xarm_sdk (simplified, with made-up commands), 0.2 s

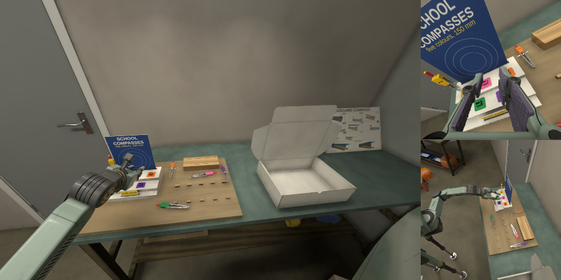R 779 -10 156, 78 -34 -52, -58 -71 -40, 30. Base. Camera 233 -47 567, 74 -45 -51, -52 -85 0
arm.set_servo_cartesian([778.9, -9.5, 155.7, -142.4, -49.0, -69.2])
arm.set_gripper_position(209)
base.move(0.0, 0.0, 0.0)

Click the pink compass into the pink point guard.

arm.set_servo_cartesian([766.5, -70.0, 148.7, -144.7, -36.7, -72.7])
base.move(0.1, 0.1, 0.0)
